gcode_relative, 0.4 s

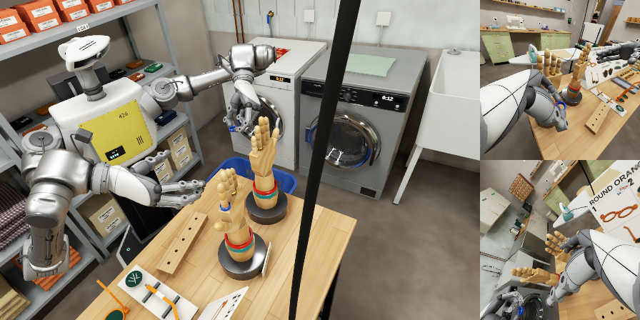R 658 -14 324, -10 95 -28, 95 0 -32, 104, tips 9 -10 133, 25 112 135, 7 113 135, -11 113 131. L 552 218 260, -4 -65 -76, -100 5 1, 9, tips 17 -33 122, 18 -68 123, 7 -48 70, -11 -46 63. Base. Camera 1120 -190 728, -62 45 -65, 67 74 -12

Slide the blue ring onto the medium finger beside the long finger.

T2 G91 G1 X49.3 Y27.9 Z67.6 A0.2 B-0.2 C0.0 S0.0
